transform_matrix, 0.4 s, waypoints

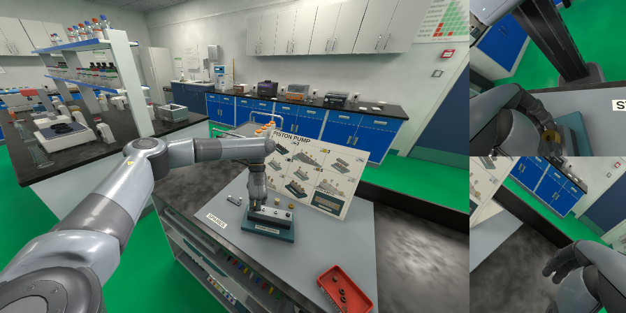R 489 -415 222, 0 1 -100, 97 -22 0, 56, tips 17 11 124, 27 83 125, 6 83 124, -16 83 121. L 550 142 106, 9 4 -100, 88 46 10, 12, tips 19 -30 123, 25 -61 124, 6 -57 124, -14 -42 57. Base. Camera 132 36 584, 78 34 -52, 40 -92 0
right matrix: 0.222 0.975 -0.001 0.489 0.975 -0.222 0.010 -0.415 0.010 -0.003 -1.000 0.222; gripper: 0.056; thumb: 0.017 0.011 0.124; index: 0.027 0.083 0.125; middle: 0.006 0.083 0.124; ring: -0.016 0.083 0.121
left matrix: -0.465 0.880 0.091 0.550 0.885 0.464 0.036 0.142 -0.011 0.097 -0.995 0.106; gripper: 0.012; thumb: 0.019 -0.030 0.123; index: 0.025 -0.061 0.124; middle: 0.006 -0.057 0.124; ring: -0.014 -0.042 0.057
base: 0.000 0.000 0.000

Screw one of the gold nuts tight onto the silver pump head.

right matrix: 0.213 0.977 -0.002 0.489 0.977 -0.213 0.007 -0.414 0.007 -0.004 -1.000 0.221; index: 0.027 0.082 0.125; ring: -0.016 0.084 0.121
left matrix: -0.519 0.849 0.096 0.549 0.855 0.517 0.045 0.143 -0.011 0.105 -0.994 0.107; gripper: 0.000; thumb: 0.017 -0.064 0.108; index: 0.024 -0.043 0.117; middle: 0.006 -0.041 0.115; ring: -0.013 -0.042 0.058
